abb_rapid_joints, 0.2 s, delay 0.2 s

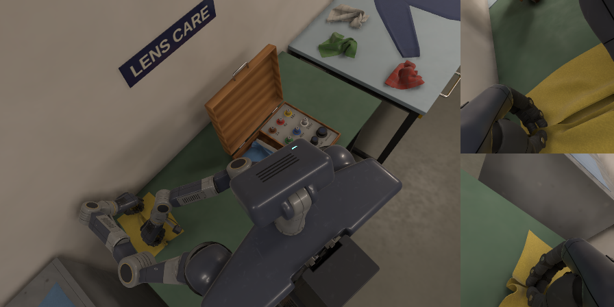R joints -39 66 -64 27 80 -49 -42, 398 334 13, 0 1 -100, -7 100 1, 0, tips 16 39 120, 23 51 123, 6 50 121, -9 40 61, -21 40 55. L joints 42 64 -63 32 91 -86 -99, 566 341 13, 0 -1 -100, -16 99 -1, 0, tips 17 -44 121, 23 -57 124, 6 -57 123, -10 -40 61, -21 -39 54. Torso joints 575. Base. Camera -81 170 1224, 43 -22 -87, -61 -78 -11
T_ROB_R: MoveAbsJ [-38.8,65.7,-63.6,27.4,80.2,-48.9,-41.7], vmax, fine, tool0;
T_ROB_R: g_MoveTo 0.0;
T_ROB_R: Set_thumb [16.3,39.1,120.4];
T_ROB_R: Set_index [22.8,51.2,123.3];
T_ROB_R: Set_middle [5.7,50.1,121.2];
T_ROB_R: Set_ring [-9.5,40.0,60.7];
T_ROB_R: Set_little [-20.7,39.9,54.7];
T_ROB_L: MoveAbsJ [41.8,64.1,-62.5,31.7,91.1,-85.6,-98.8], vmax, fine, tool0;
T_ROB_L: g_MoveTo 0.0;
T_ROB_L: Set_thumb [16.6,-43.8,120.7];
T_ROB_L: Set_index [23.0,-57.3,123.8];
T_ROB_L: Set_middle [6.0,-56.8,122.9];
T_ROB_L: Set_ring [-9.6,-39.9,60.6];
T_ROB_L: Set_little [-20.8,-39.2,54.4];
Set_torso [575.0];
Set_base [0.0,0.0,0.0];

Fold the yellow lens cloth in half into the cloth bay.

T_ROB_R: MoveAbsJ [-39.1,65.7,-63.5,26.9,80.4,-48.9,-42.1], vmax, fine, tool0;
T_ROB_R: g_MoveTo 0.5;
T_ROB_R: Set_thumb [15.4,37.7,122.3];
T_ROB_R: Set_index [22.4,46.2,123.1];
T_ROB_R: Set_middle [5.7,48.7,123.1];
T_ROB_R: Set_ring [-9.4,40.9,57.4];
T_ROB_R: Set_little [-20.7,39.8,52.8];
T_ROB_L: MoveAbsJ [41.6,64.2,-62.5,31.3,91.1,-85.5,-99.1], vmax, fine, tool0;
T_ROB_L: g_MoveTo 5.2;
T_ROB_L: Set_thumb [15.4,-37.8,123.1];
T_ROB_L: Set_index [23.0,-56.8,124.3];
T_ROB_L: Set_middle [5.9,-57.2,123.9];
T_ROB_L: Set_ring [-10.1,-41.5,58.4];
T_ROB_L: Set_little [-21.0,-40.2,52.7];
